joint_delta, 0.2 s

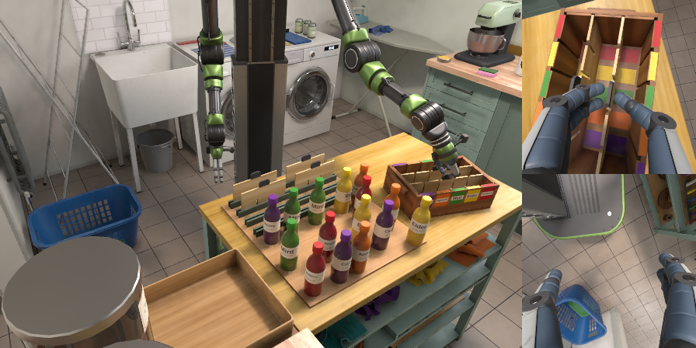R joints 3 -24 64 -2 -74 -1, 99 -224 696, 9 0 -100, 100 -1 9, 126, tips 0 -75 146, 12 74 147, -12 74 147. L joints 19 36 45 -25 -45 169, 655 530 996, -21 48 -85, 98 16 -15, 13, tips 0 16 145, 12 -14 146, -12 -15 146. Torso joints 829. Base. Camera 1658 -284 1731, -82 14 -56, 16 99 1

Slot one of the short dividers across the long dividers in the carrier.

Ri500500500m500500500 L496475646537385417500t500500500i500500500 B500500500
